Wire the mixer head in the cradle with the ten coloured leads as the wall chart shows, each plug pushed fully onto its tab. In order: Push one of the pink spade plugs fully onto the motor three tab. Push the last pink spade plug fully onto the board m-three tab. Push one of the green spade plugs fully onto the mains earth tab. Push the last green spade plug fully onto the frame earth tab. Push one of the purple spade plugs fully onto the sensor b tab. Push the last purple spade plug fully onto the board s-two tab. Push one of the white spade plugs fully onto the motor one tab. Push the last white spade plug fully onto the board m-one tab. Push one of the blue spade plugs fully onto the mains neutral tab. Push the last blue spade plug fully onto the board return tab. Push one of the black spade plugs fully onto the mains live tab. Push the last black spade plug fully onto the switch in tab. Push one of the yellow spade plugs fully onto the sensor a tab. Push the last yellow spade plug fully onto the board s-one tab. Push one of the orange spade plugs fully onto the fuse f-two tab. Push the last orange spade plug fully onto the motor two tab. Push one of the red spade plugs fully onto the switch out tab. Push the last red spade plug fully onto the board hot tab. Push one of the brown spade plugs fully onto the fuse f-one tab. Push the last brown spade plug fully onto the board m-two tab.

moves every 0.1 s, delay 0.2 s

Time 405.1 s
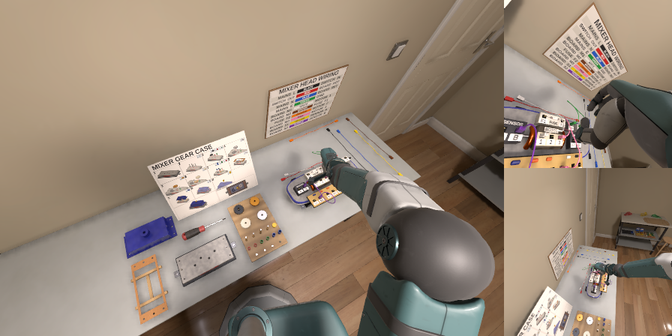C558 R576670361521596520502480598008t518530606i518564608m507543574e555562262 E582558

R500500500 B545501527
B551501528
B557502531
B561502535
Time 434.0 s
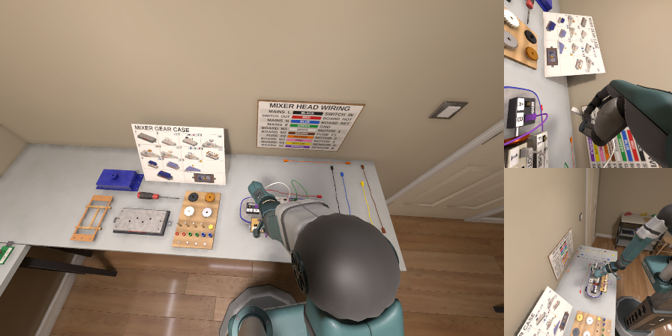C558 R513679338524587543443477579000t518540608i519551608m506545562e527557259 E582558

R504501527487521519500
R505501526488522519500
R505501526489522518500
R505502526489522518500
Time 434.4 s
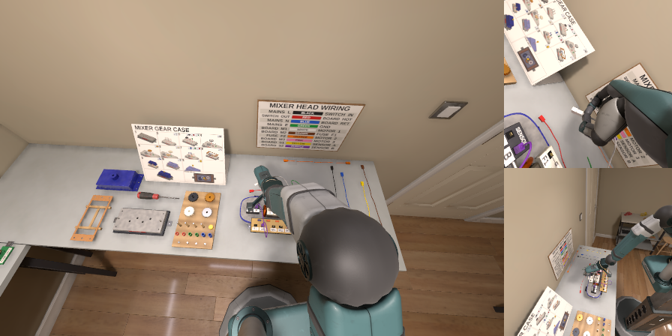C558 R513680348505598520475482595000t518540608i519551608m506545562e529560262 E582558

R505505527489523517500
R506516526489522515500t505528476
R505529523491519512500
R503539517495512508500
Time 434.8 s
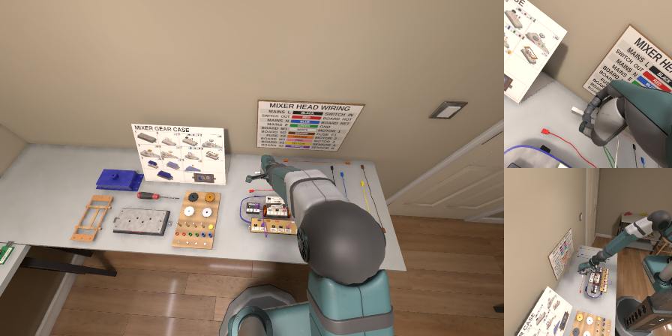C558 R514681359483598504511497599000t518540608i519551608m506545562e531567267 E582558

R502545510499506503500
R502548506500502501500
R502548505
R501547505
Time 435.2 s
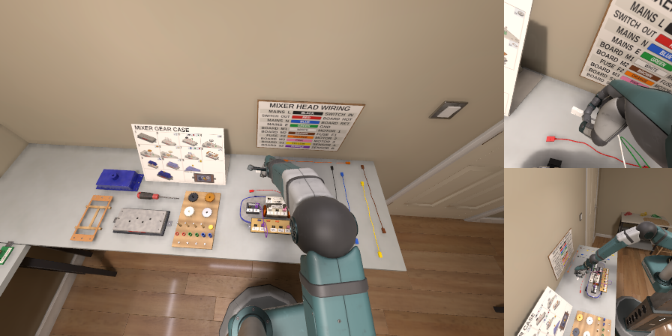C558 R515696366471596500529509595000t518540608i519551608m506545562e532583275 E582558

R501546504
R501542503
R501537503
R501530502
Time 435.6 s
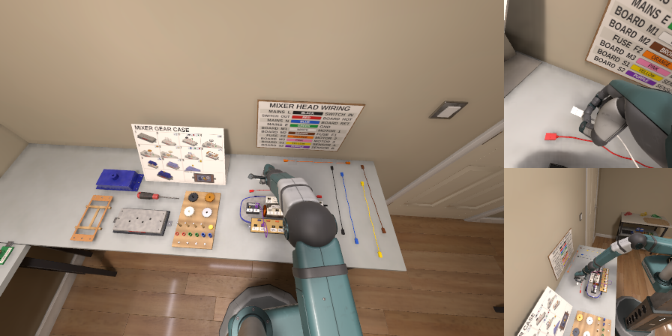C558 R515716369471596499530510595000t518540608i519551608m506545562e531601280 E582558

R501525501
R501518500
R500512500
R500506500t503521483i504482485m500500502
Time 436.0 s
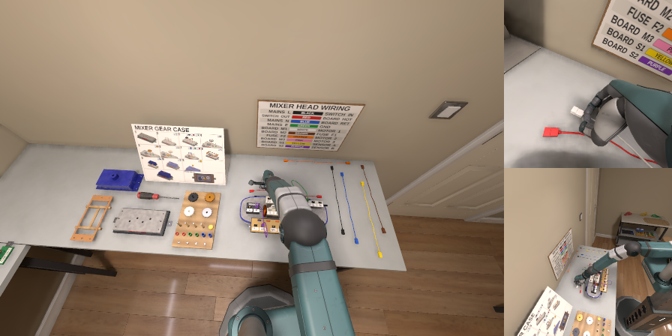C558 R516730370471596500530509595000t518540608i519551608m506545562e531614281 E582558

Rt501507493i501496495m500499507
Rt500496499i499507500m500499510
Rt500495499i499509500m500499508
Rt500494500i498509501m500500505
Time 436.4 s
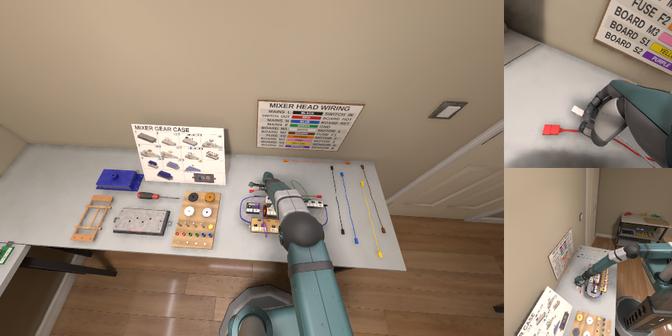C558 R515733370471596500530509595000t518540607i519551608m506545565e531618281 E582558

Rt500496500i499508501
R501500500t500499500i499505501m500500502
hold
R501500499i499502502
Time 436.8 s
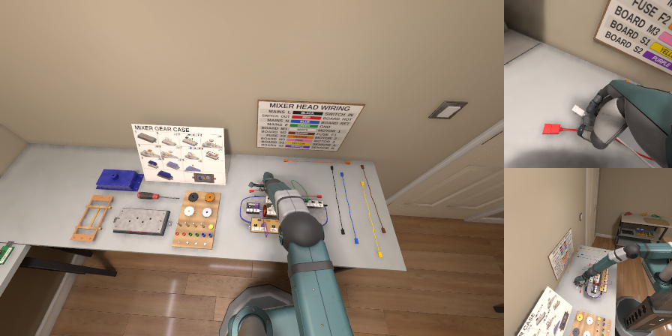C558 R516734370471596500530509595002t517534606i518560607m506544573e531618281 E582558

hold
hold
R500501500i500500501
R500501500500500500500
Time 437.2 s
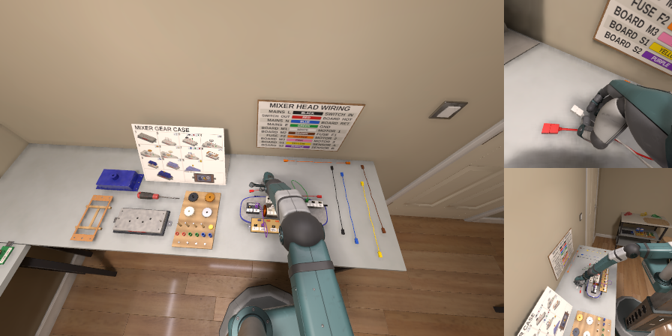C558 R516733370471596500530509595003t518535606i518561608m506544574e532617281 E582558

Ri500500501
Ri500500501
R499501500
R498501500i500499501
hold
R498501500t500504500i500495500
Ri500495500
Ri501494499
Ri501495500
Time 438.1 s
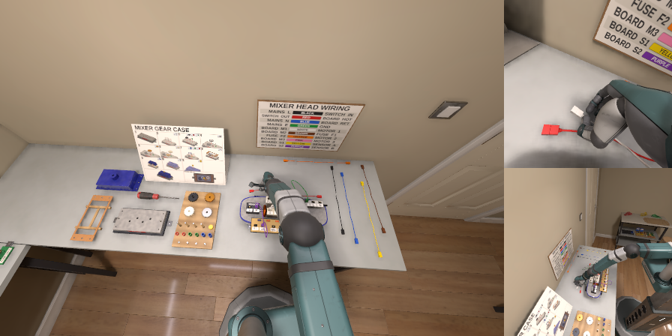C558 R516733370471596500530509595000t518536606i518558608m506544574e531618281 E582558

Rt500501500i501495500
Rt500501501i500496500
Rt500503500i500495499
Rt500504500
